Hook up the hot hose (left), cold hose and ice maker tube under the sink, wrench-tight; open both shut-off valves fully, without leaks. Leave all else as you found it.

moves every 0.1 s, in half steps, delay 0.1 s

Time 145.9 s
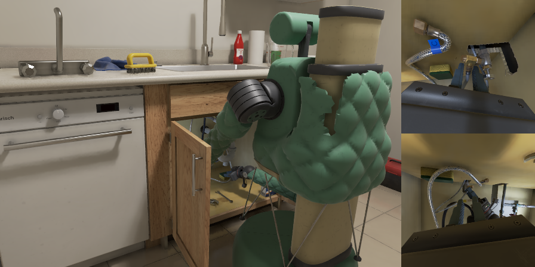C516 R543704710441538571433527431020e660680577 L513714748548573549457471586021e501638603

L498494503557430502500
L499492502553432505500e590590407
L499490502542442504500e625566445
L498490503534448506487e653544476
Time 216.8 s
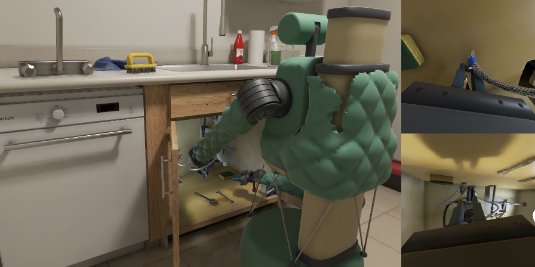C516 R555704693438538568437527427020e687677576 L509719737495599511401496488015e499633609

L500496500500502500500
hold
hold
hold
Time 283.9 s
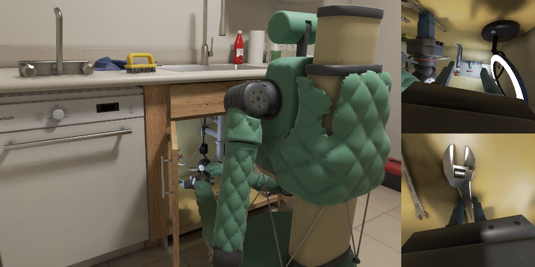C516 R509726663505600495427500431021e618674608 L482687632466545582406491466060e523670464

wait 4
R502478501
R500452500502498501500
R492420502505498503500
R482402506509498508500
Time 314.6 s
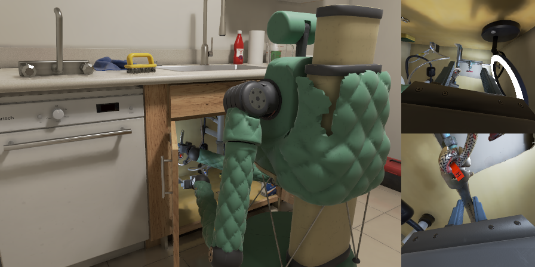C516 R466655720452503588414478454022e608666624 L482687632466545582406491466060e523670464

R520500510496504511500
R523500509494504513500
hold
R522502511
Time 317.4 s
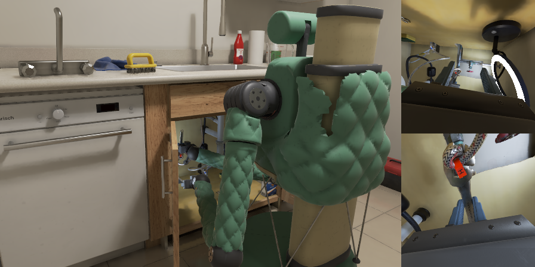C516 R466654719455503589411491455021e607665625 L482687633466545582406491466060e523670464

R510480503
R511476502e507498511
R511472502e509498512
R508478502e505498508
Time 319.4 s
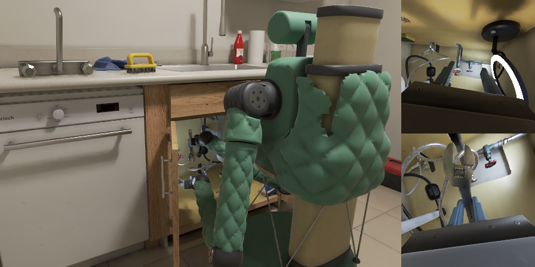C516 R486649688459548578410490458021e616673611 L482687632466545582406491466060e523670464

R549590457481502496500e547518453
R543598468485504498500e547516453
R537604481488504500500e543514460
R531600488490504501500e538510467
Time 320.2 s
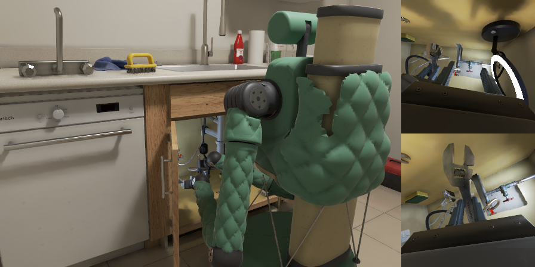C516 R500685679463561570408485464021e633679595 L482687632466545582406491466060e523670464

R502500501499500502500
hold
hold
R501496498
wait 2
R506500506509496501500
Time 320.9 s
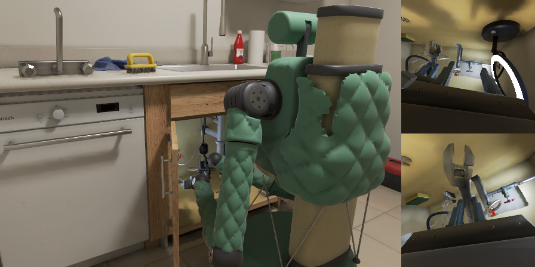C516 R500686679462562569408484464021e634679595 L482687632466545582406491466060e523670464

R511504516521492501500
R519510526532488501500
R524514531541484501500
R527516533545482504500e571494526
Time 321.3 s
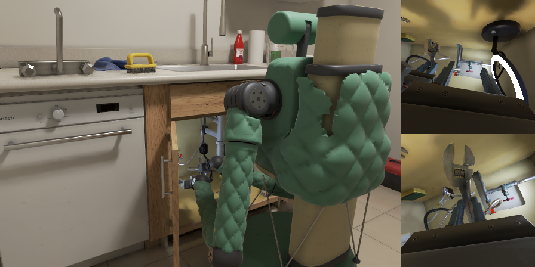C516 R502687682459552575410489458021e640679597 L482687632466545582406491466060e523670464

R528514535544484505500e564494522
R530516539544488512500e550496502
R532516540539492521500e530502481
R532514540527500533500e509506466
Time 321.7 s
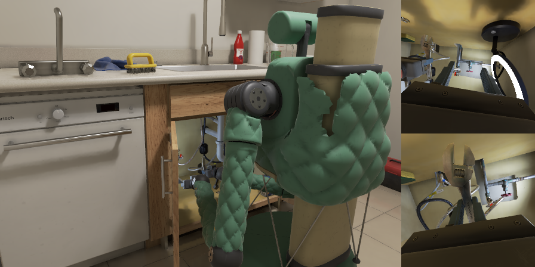C516 R507691690449525582415500447021e653678601 L482687632466545582406491466060e523670464

R531510537511508539500e493506470
R526506534501512545500e484504483
R525504532495514546500e485500498
R525502532494516545500e485500510
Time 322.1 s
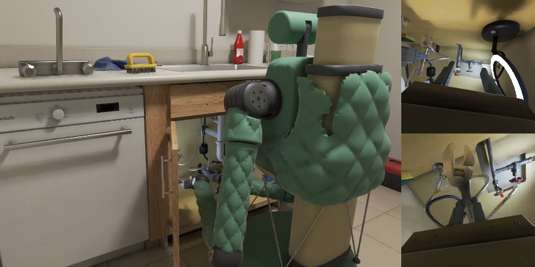C516 R513694698449502586415483450021e653679595 L482687632466545582406491466060e523670464

R525504532492516544500
R525504532492516544500
R525504532494516545500
R530506539491516546500
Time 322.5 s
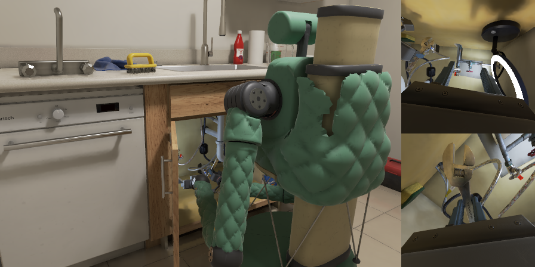C516 R518695704459492591420454461021e651679598 L482687632466545582406491466060e523670464

R537510548489518542500
R549514562486520538500
R555518568487520534500
R559518576485520528500
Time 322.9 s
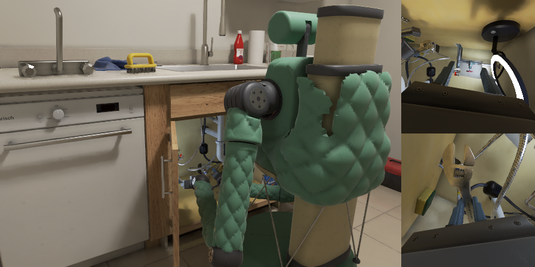C516 R526698714474490596434429475021e646678600 L482687632466545582406491466060e523670464

R558520577484520523500
R549516578485516517500
R535512582489512514500
R517504573
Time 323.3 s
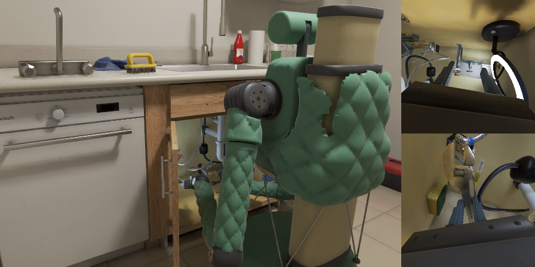C516 R537703731489497599445417491021e643677604 L482687632466545582406491466060e523670464

R499496556498500499500
R480476530502498478500
R462458505505500456500
R450450493505500445500
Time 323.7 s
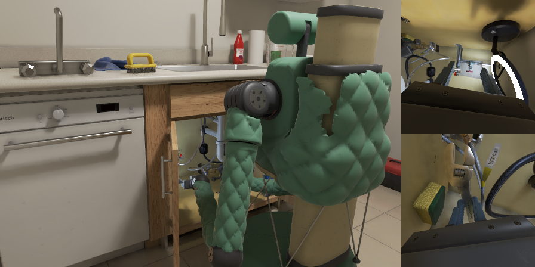C516 R538703742491499600442419494021e638676611 L482687632466545582406491466060e523670464

R449454492506502443500
R450458493508502444500
R448462494507502446500
R448468494505500445500
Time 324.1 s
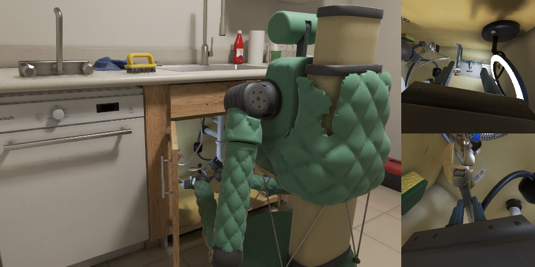C516 R527694741491498600415449492021e631675612 L482687632466545582406491466060e523670464

R447472496506500443500
R454478495505500449500
R462484498505502461500
R479492497502502478500
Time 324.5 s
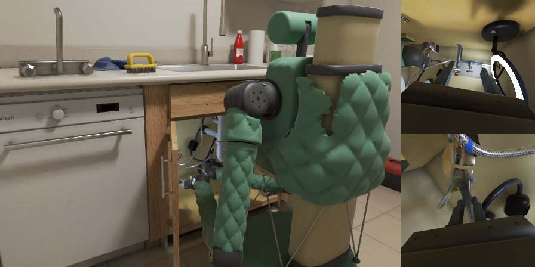C516 R517689740491498600401486491021e623673613 L482687632466545582406491466060e523670464

R489492498502500489500
hold
hold
hold
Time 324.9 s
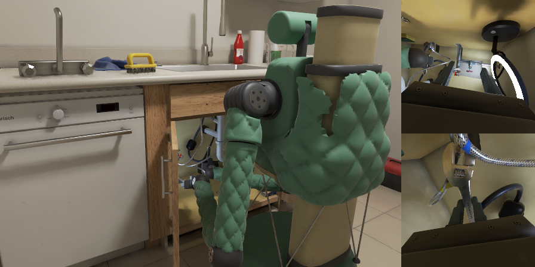C516 R514689740491497600400497491021e621673614 L482687632466545582406491466060e523670464

hold
hold
hold
hold
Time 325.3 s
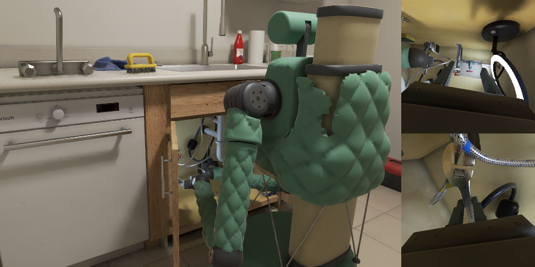C516 R514689739491497600400497491021e621673614 L482687632466545582406491466060e523670464

hold
hold
hold
hold
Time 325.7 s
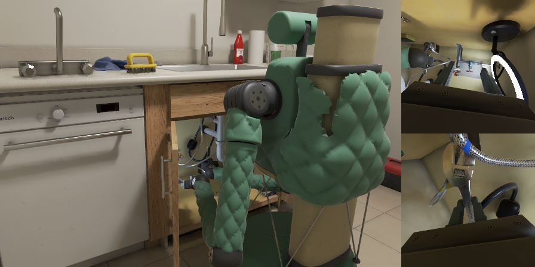C516 R514689739491497600400496491021e621673614 L482687632466545582406491466060e523670464

hold
hold
hold
hold
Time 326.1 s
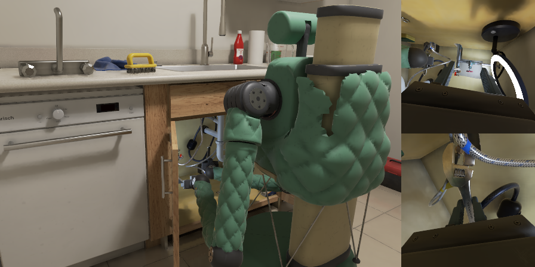C516 R514689739491497600400496491021e621673614 L482687632466545582406491466060e523670464

hold
hold
hold
hold
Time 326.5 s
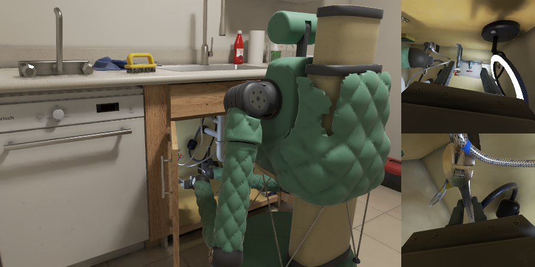C516 R514689739491497600400496491021e621673614 L482687632466545582406491466060e523670464

hold
R496500500
R495504501501500498500
R496506500498504499500
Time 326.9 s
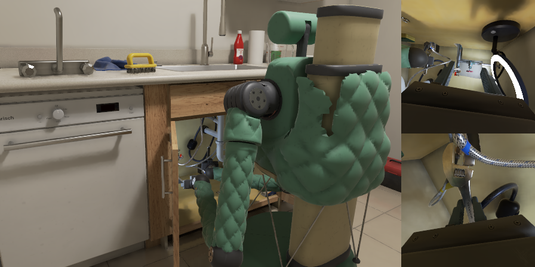C516 R513689739491497600400496491021e621673614 L482687632466545582406491466060e523670464

R500506500498506499500
R497500498500498500500
R494500499503490499500
R500502500501498503500
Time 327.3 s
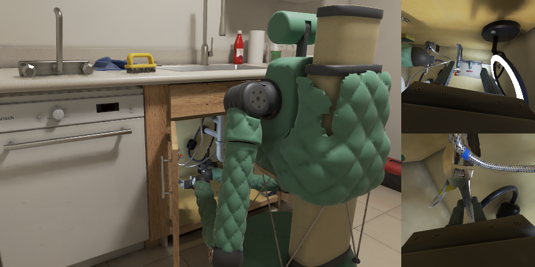C516 R513690740493498600400497493021e619672614 L482687632466545582406491466060e523670464

R506502501498508503500
R498500499501500498500
R489498496504490493500
R492500498503492495500
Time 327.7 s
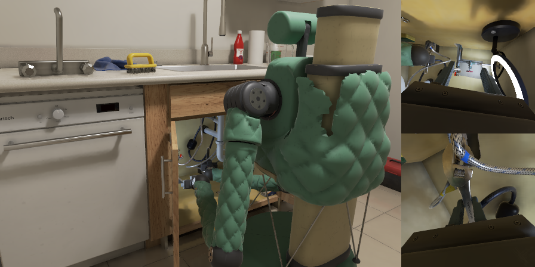C516 R512691739491497600400497491021e619672614 L482687632466545582406491466060e523670464

R500500500499502502500
R503500499497504505500
hold
R500498500
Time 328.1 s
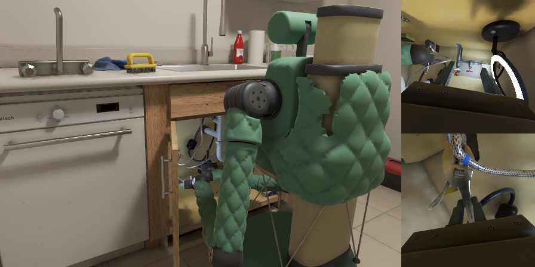C516 R512692739491497600400497491021e619672615 L482687632466545582406491466060e523670464

hold
hold
hold
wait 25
R496502500501500498500
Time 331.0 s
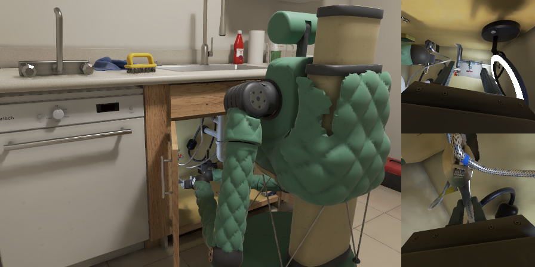C516 R512692739491497600400497491021e619672615 L482687632466545582406491466060e523670464

R494506499500502496500
R494512499498500499500
R497516501497500505500
R507518500495498516500
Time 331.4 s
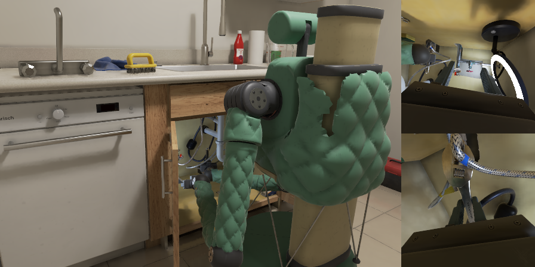C516 R512692740492496600400499491021e618672615 L482687632466545582406491466060e523670464

R516518500493498526500
R525518501493498535500
R528502503496500537500
R533504504496500542500
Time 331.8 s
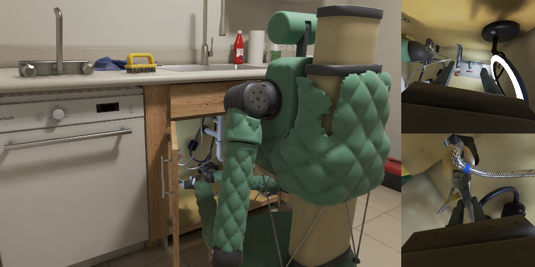C516 R515695740491498600403479490021e621673615 L482687632466545582406491466060e523670464

R531506502497500540500
R531508502496500542500
R528510503497500540500
R528512503496500542500
